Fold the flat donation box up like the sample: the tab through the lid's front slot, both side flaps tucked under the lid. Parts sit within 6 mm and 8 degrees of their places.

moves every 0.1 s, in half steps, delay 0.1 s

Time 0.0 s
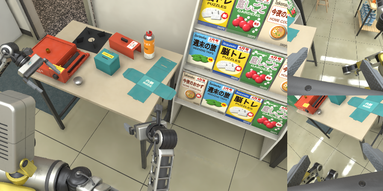C553 R494718376459563566591522535110e502734290 L394719429573557463452505412110e307732417

hold
R500496500 L500496500
R500484500e500484500 L500484500e500484500
R500470500e499468498 L500470500e500470500
R500458500e501460502 L500458500e500460500
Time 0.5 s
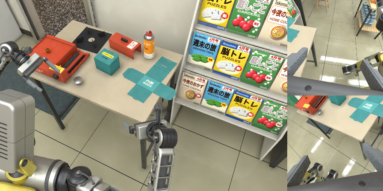C553 R495715376459563566591522535110e502732291 L394716429573557463452505412110e307731417

R500450500e504456507 L500450500e503452500
R500450500e502456506 L500450500e503452500
R500456500e501458502 L500456500e500458500
R500458500e500458500 L500458500e500458500
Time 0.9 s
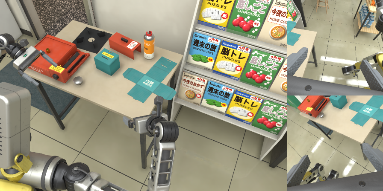C553 R494705376459563566591522535110e503723292 L394706429573557463452505412110e307721417

R500460500e499458498 L500460500e500460500
R500462500e499460498 L500462500e500462500
R500462500e500462500 L500462500e500462500
R500462500e500462500 L500464500e500462500
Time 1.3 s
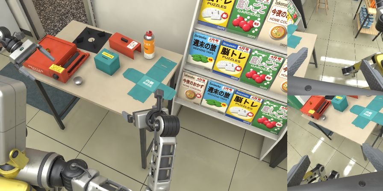C553 R494696376459563566591522535110e503714292 L394697429573557463452505412110e308712417

R500464500e500464500 L500464500e498464501
R500468500e498462494 L500468500e497464500
R500478500e495466491 L500476500e494472499
R500490500e496484493
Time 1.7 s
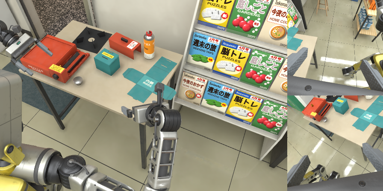C553 R495689376459563566591522535110e502706291 L394689429573557463452505412110e307704417

hold
hold
hold
hold
B500500499
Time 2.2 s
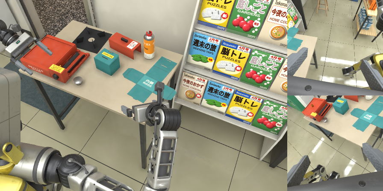C553 R494688376459563566591522535110e502704290 L394689429573557463452505412110e307702417

B501500492
B503500479
B505500464
R502500499 L503500500 B507500451
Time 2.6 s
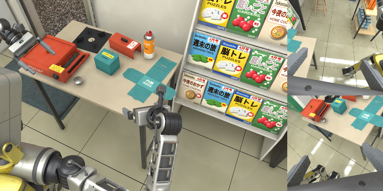C553 R497688372462563567592522531110e501704287 L398689430572557460449505414110e310702420

B508499441
L502500499 B509499433
R502500499 B510499429
L502500499 B510500429
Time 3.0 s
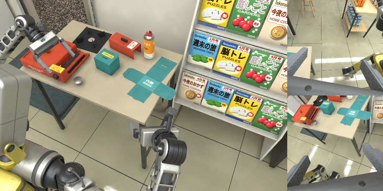C553 R505688353475563573597522514110e494704270 L419689428563557447433505426110e328702434

B509500432
B508500437
B507499446
B506499459
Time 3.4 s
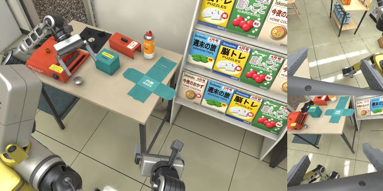C553 R509688331490563577597522494110e481704252 L440689422551557436420505440110e353702446

L498498501 B504500473
B502500488
R498500504 L497500503 B505500498
R500500503 L498500501 B515500501
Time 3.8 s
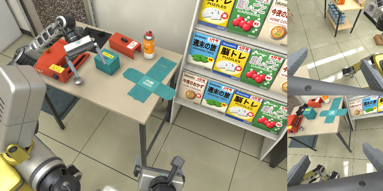C553 R510688323496563577597522487110e475704245 L447689419547557433416505446110e365702450

B528500500
B540500500
B550500500
B557500500
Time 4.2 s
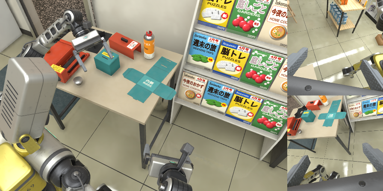C553 R518688334495563577597522488110e482704253 L455689429547557433416505446110e372702458

B561500500
B563500500
B562500500
B558500500
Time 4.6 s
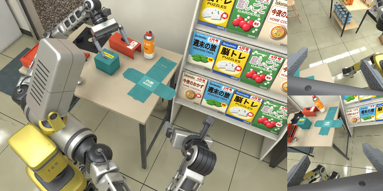C553 R536688355495563577597522488110e499704274 L473689450547557433416505446110e388702478

B552500501
B543500501
B532500500
B520500500
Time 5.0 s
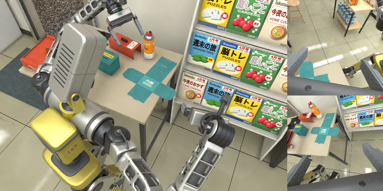C553 R550688372495563577597522488110e514704292 L486689467547557433416505446110e403702496

hold
hold
hold
hold
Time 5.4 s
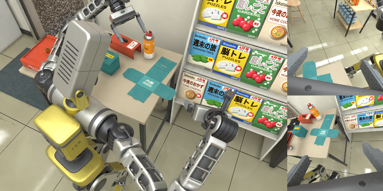C553 R551688374495563577597522488110e517704296 L488689469547557433416505446110e406702500

hold
hold
hold
R489524537502490499500 L498526501501496502500
R478548575503482497500 L498554504504492505500
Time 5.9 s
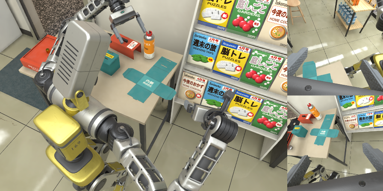C553 R551688374495563577597522488110e517704295 L488689469547557433416505446110e406702500

R473556590502478496500 L498566507504490505500
R473554587503478495500 L497564505505492503497
R473556587505478496500 L495564504505492503500
R473556587505480496497 L495562504504490505500
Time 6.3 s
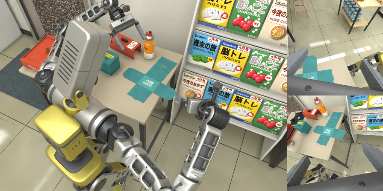C553 R546699392485562577598520503110e523706299 L488701470549561438420504441107e400708502

R473554587505480496500 L497562505504490505500
R473554584503478497500 L497562505505492503500
R473556584503478497500 L497564505505492503500
R474556586505480496500 L495564504504490505500
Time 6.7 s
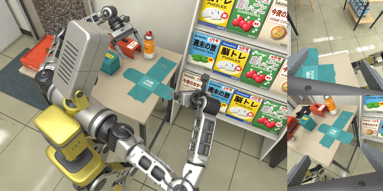C553 R540711411474560575597517520107e533710308 L487715471552564443424504435107e395714502

R474554586505480496500 L495562504504490505500
R474554586503478495500 L497562505504492505497
R474556586503478495500 L497564505504492505500e476512499
R473554584503480497497 L495564507505490503500e480512498
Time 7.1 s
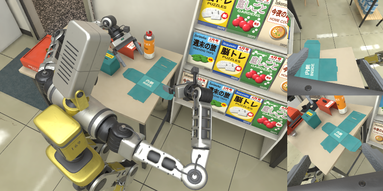C553 R534724430464559572592513536107e544719324 L486729472553567449428504430104e390719502

R475554583503480497500 L494562505505490503500e477518498
R476556584505480496500e517536587 L495562504504490505500
R474556586505480496500 L497560505504492505500
R473554584503480495500 L495560504505492503497
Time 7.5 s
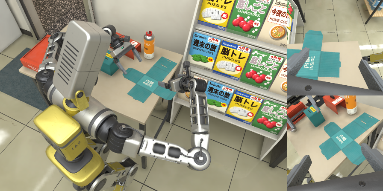C553 R528736448454558567586510550104e549728344 L485743473555571455434504425104e385723502

R475554583503480495500 L495558504505492503500
R475554583505480496497 L495556504504492505500
R475556583505478496500 L497554505503492503500
R475556583502478496500 L497552503503494503500
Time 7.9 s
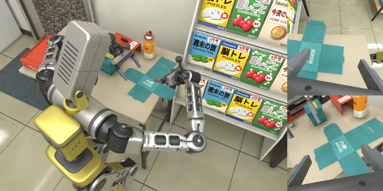C553 R522748467445558560577506564103e548735364 L484756474555574461438505422101e383726501

R476554581502480496500 L497548503503494503500
R478554580505482496500 L497548503503494503500
R479554572505484496500 L498544504
R482554564503486497500 L498540501501498502500
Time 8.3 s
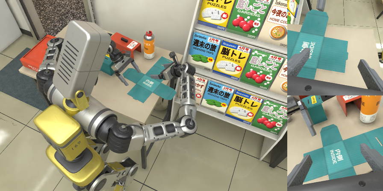C553 R517760485438558552565503576101e542740385 L483767475555576465442505419101e381730500

R486556550502488496500 L498538501503498500500
R491558536502492496500 L500536500
R497560518502496499500 L500536500
R499558506 L500534500
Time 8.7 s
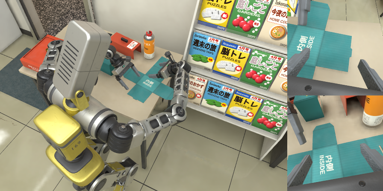C553 R513772496434559547558500582101e532741400 L483775475555576467443506418101e381733500

R501536502 L500520500
L500506500
hold
hold
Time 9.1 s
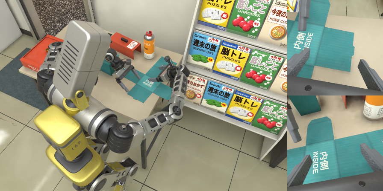C553 R513780497434559547557500582101e529744402 L483780475555576467443506418101e381735499

R500524497 L500522497
R499544496 L499544496
R497544497 L500546497
R500530500 L500532500
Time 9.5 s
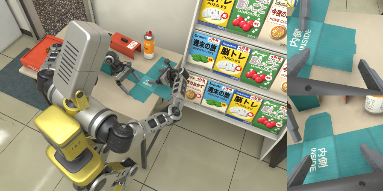C553 R513786496434559547557500582101e528746402 L483786474555576467443506418101e381737498

R500524500 L501520502
R500520500 L503512503
R502518499499500498500 L504506505
L506504508
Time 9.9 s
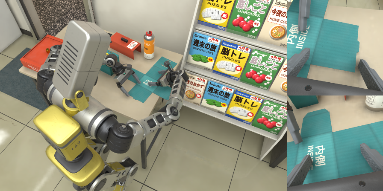C553 R513789496433558547557500582101e527747403 L483790474555576466442506418101e381739498

L506504511
L507502512
L507494512
L508486509502498499500e504486505
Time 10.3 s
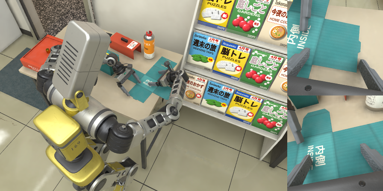C553 R513789496433558547557500582101e526747403 L484790475555576466442505419101e382739498

L508472509
L509464511
L509462514
L511462517
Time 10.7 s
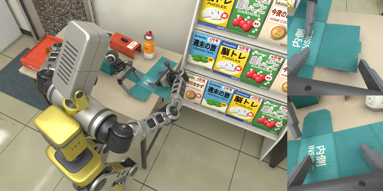C553 R513789496433558547557500582101e526747403 L485784477555576466443505418101e383737499

L510466515
L509472511
L495496491
L480526470
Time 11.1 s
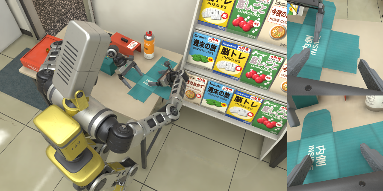C553 R513789496433557547557500582101e526747403 L487777479556576467443506418101e384734500

L479556471
L489566486
L496546495
L500516497
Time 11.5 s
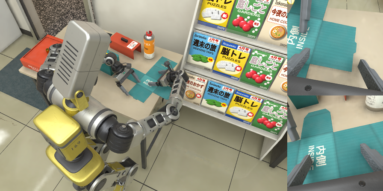C553 R513789496433557547557500582101e526747403 L483789474555576467443506418101e381738498

hold
hold
R500520497 L504500505
R500524497 L505500506
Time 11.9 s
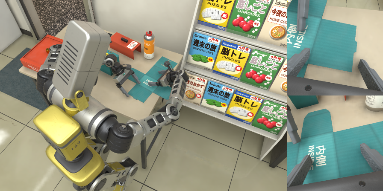C553 R513789496433557547557500582101e526747403 L483789474555576467443506418101e381739498

L505506506
L504510505
L504508505
L506506508
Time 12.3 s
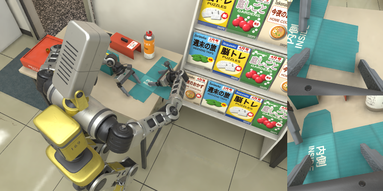C553 R512789497433557547557500582101e526747404 L484790475555576466443505418101e382739498

L507506512
L510504515503500500500
L510496515
L508486509
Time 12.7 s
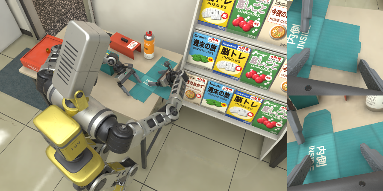C553 R512789497433557547557500582101e526747404 L484790476554577465442504419101e383739498

L508472509
L510464512
L511462517
L512464518
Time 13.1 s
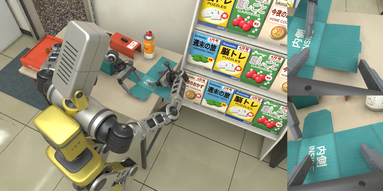C553 R512789497433557547557500582101e526747404 L485784477554577466442505419102e384737499

L514468520
L514472517
L499496496
L483524476
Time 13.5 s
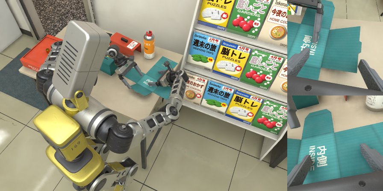C553 R512789497433557547557500582101e526747404 L487777479554577466442505419101e385734500

L480554472
L489566483e489520493
L496546495
L500516500
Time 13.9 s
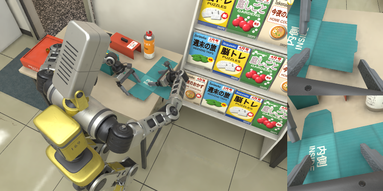C553 R512789497433557547557500582101e526747404 L483788474555577467442506418101e382738498

hold
hold
R505520496 L506504511
R505518496 L510504518497502500500
L508498516
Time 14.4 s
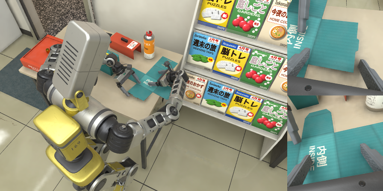C553 R512789496433557547557500582101e526747403 L484789475555577467442506418101e382738498

R500516497 L506490511
L506474508
L509462511
L511456517
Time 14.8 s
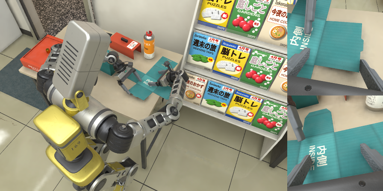C553 R512789496433558547557500582101e526747403 L485787477555576465441505419101e383738499

L515458521
L517460524
L519466526500500500469
L515484524493500495500
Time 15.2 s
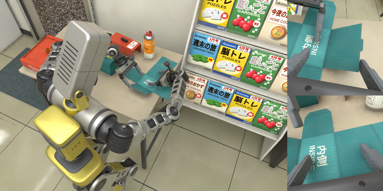C553 R512789496433558547557500582101e526747403 L487777481555576465442505419101e385734500

L510504525488500489460
L508522516486500489467
L506526508487500490461
L504526502490500490500
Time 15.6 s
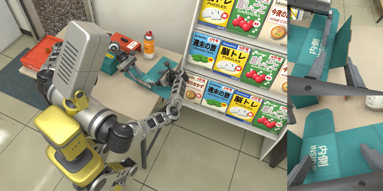C553 R512789496433558547557500582101e526747403 L490776485559570459441502419038e386736499

L504522502491498492500
L504518502
L503514500
L500508500
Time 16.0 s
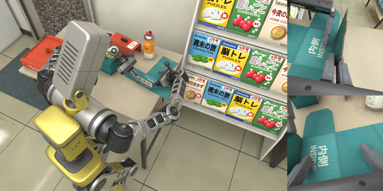C553 R512789496433558547557500582101e526747403 L490781485562564455442500419006e385741498

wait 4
L501502502
hold
hold
R503506497 L501502502500502500497
R503496497
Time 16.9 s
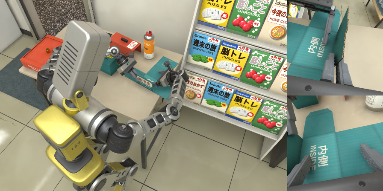C553 R513789496433558547557500582101e526747403 L490782485562564456442500419006e385741498

R502486499
R498476501
R500476500
R502480499 L499502498
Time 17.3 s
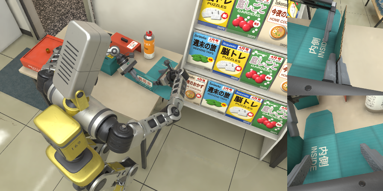C553 R513787496434559547557500582101e528746402 L491782486562564455441500419001e386741498

R499488496498500501500 L490502485
R495496494498500504500 L479502468
R494498492 L469502450
R495498491500502503500 L462502438
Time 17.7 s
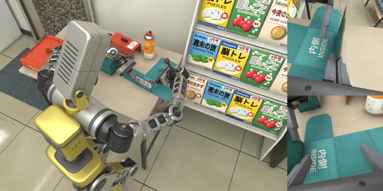C553 R512784495433559546557501582101e529746401 L488782482562564455441500419001e383741497

R495500491498502504500 L459502430498500501500e458488496
R495500491 L459502430
R495500491498502504500 L458502433
R495500491 L457502432
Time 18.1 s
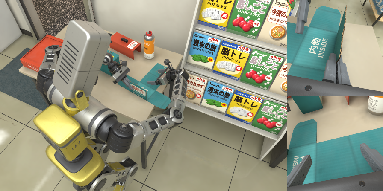C553 R511783493432557546558503581101e531747398 L480782468562564456442500419001e374739496

R495502491500500503500 L459502430
R495506494500500503500 L460502432
R497510497 L466502445
R500510500 L474502459
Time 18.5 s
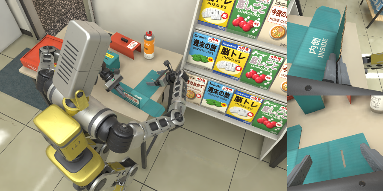C553 R510784492431556546559505581101e531748396 L471782454562564455442500419001e367738495

L487502477
R500502500
hold
hold
R498514501
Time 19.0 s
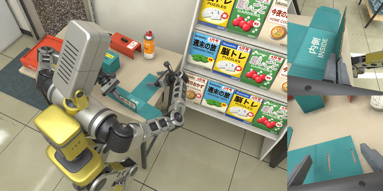C553 R510785491431556546559505581101e531749396 L468782448562564455442500419001e365738494

R497524503
R497522503
R498512501
R497506497
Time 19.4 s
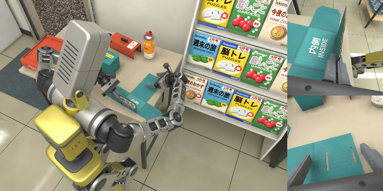C553 R510789492431556546559505581101e530750397 L468782448562564455442500419001e365738494

R495504491
R493504488498498501500
R493502488
R494496492
